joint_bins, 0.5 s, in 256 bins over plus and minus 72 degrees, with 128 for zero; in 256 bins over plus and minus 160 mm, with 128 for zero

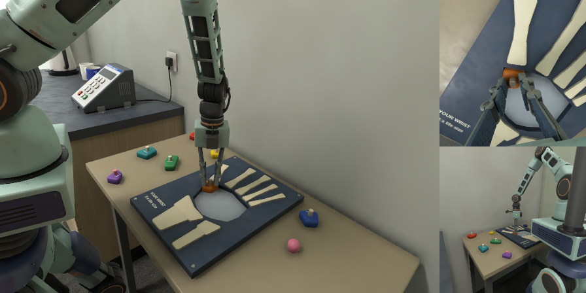R joints 12 45 26 117 -42 28 -22, 451 66 53, 0 -1 -100, 91 -40 0, 24. Torso joints 402. Base. Camera 152 -527 516, 43 77 -47, 89 -46 5

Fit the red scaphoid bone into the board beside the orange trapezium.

132 123 136 128 130 135 127 44 127 128 128 128
